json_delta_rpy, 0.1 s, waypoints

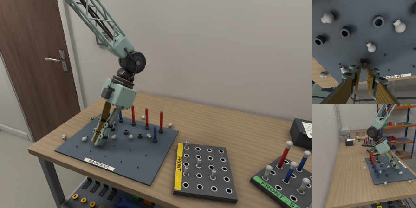R 632 -37 39, -50 -20 -84, 37 -93 0, 16. Base. Camera 639 -701 547, 30 82 -48, 94 -33 1

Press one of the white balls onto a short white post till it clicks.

{"arm": {"position": {"x": 5.6, "y": -3.7, "z": 21.0}, "rotation": {"roll": 0.0, "pitch": -0.1, "yaw": 0.0}, "grip": 0.00}}
